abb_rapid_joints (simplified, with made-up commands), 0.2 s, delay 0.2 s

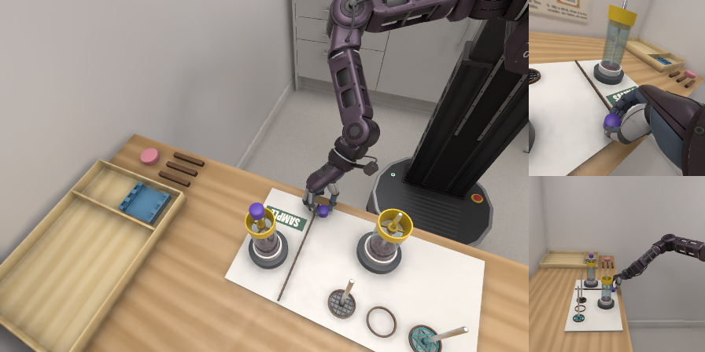R joints 93 63 -120 96 -143 51 -52, 565 -356 33, 35 23 -91, 55 -83 0, 20, tips 12 23 104, 20 55 105, 6 57 104, -8 34 52, -18 33 47. Torso joints 670. Base. Camera 896 -268 677, -46 -34 -82, -43 89 -12
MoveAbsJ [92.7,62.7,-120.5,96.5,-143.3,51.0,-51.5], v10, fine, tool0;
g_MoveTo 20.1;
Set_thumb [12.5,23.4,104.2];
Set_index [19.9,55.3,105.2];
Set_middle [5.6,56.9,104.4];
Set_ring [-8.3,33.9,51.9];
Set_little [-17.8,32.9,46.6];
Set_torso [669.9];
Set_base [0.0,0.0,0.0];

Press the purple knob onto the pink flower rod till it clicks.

MoveAbsJ [94.2,63.4,-120.3,97.3,-141.8,51.4,-53.6], v40, fine, tool0;
g_MoveTo 4.5;
Set_thumb [14.5,36.4,100.2];
Set_index [19.0,47.7,103.3];
Set_middle [5.5,53.2,103.2];
Set_ring [-8.2,33.8,48.7];
Set_little [-17.8,34.0,43.5];
Set_base [0.0,-0.2,0.0];
